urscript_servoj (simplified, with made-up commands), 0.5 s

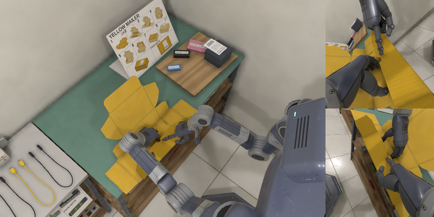R joints 12 14 -29 100 12 -90 -10, 428 -95 820, -21 -12 -97, 84 49 -24, 0, tips 39 83 86, 28 147 92, 5 40 64, -10 38 59, -21 38 54. L joints -10 43 2 49 35 -83 -87, 559 19 797, 9 -1 -100, 3 100 0, 70, tips 14 -4 124, 20 -89 125, 4 -89 125, -13 -90 122, -27 -91 108. Torso joints 590. Base. Camera 148 424 2039, 33 -41 -85, -78 -63 0
right: servoj([0.2093, 0.2396, -0.5081, 1.7528, 0.2053, -1.5644, -0.1770])
right: rq_move(255)
right: set_thumb([0.039, 0.083, 0.086])
right: set_index([0.028, 0.147, 0.092])
right: set_middle([0.005, 0.040, 0.064])
right: set_ring([-0.010, 0.038, 0.059])
right: set_little([-0.021, 0.038, 0.054])
left: servoj([-0.1770, 0.7421, 0.0413, 0.8518, 0.6126, -1.4492, -1.5155])
left: rq_move(69)
left: set_thumb([0.014, -0.004, 0.124])
left: set_index([0.020, -0.089, 0.125])
left: set_middle([0.004, -0.089, 0.125])
left: set_ring([-0.013, -0.090, 0.122])
left: set_little([-0.027, -0.091, 0.108])
set_torso([0.590])
set_base([0.000, 0.000, 0.0000])

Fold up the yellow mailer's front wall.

right: servoj([0.1939, 0.2935, -0.5071, 1.7178, 0.2091, -1.6403, -0.1463])
right: set_index([0.017, 0.134, 0.106])
right: set_little([-0.021, 0.038, 0.055])
left: servoj([-0.1766, 0.7400, 0.0398, 0.8174, 0.6089, -1.4347, -1.5323])
left: rq_move(75)
left: set_thumb([0.015, -0.006, 0.125])
left: set_index([0.021, -0.088, 0.125])
left: set_ring([-0.013, -0.091, 0.122])
left: set_little([-0.027, -0.092, 0.109])
set_torso([0.589])
set_base([0.000, 0.000, 0.0002])
